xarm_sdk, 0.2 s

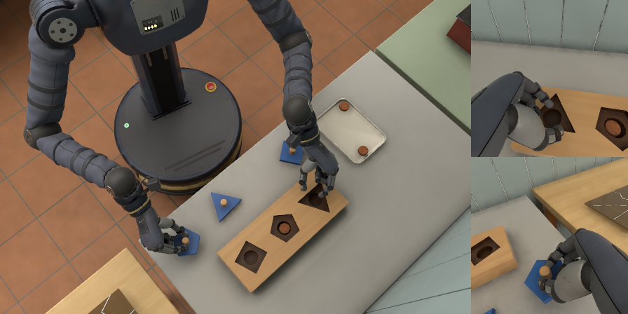R 597 -190 55, 36 59 -72, 86 -51 1, 4, tips 15 33 124, 16 61 125, 6 44 69, -10 40 61, -21 39 55. L 637 163 72, 38 -43 -82, -76 -66 0, 18, tips 15 -24 124, 15 -70 125, 7 -44 73, -10 -41 64, -22 -40 58. Base. Camera 873 -189 1254, -32 17 -93, 47 89 0
right.set_servo_cartesian([597.2, -190.5, 54.8, 179.0, -44.1, 59.9])
right.set_gripper_position(37)
right.move_thumb(15.1, 33.1, 123.8)
right.move_index(16.3, 60.6, 125.0)
right.move_middle(6.4, 44.0, 69.2)
right.move_ring(-9.6, 39.8, 61.2)
right.move_little(-20.5, 39.1, 55.1)
left.set_servo_cartesian([637.4, 162.8, 71.7, -179.7, -34.9, -49.2])
left.set_gripper_position(162)
left.move_thumb(15.1, -23.5, 124.2)
left.move_index(15.5, -70.0, 125.5)
left.move_middle(6.6, -43.5, 73.4)
left.move_ring(-10.0, -41.4, 64.4)
left.move_little(-22.1, -40.4, 57.8)
base.move(0.0, 0.0, 0.0)

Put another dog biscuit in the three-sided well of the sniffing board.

right.set_servo_cartesian([609.8, -155.9, 75.4, 178.0, -43.1, 66.4])
right.set_gripper_position(0)
right.move_thumb(16.3, 45.4, 119.9)
right.move_index(17.9, 48.8, 121.0)
right.move_middle(6.4, 44.0, 67.2)
right.move_ring(-9.7, 39.8, 59.1)
right.move_little(-20.6, 39.0, 53.9)
left.set_servo_cartesian([623.2, 200.8, 70.5, -179.8, -34.9, -42.5])
left.set_gripper_position(164)
left.move_thumb(14.9, -23.6, 124.2)
left.move_index(15.4, -69.9, 125.4)
left.move_middle(6.6, -43.6, 73.8)
left.move_ring(-10.0, -40.4, 65.5)
left.move_little(-21.5, -39.9, 58.5)
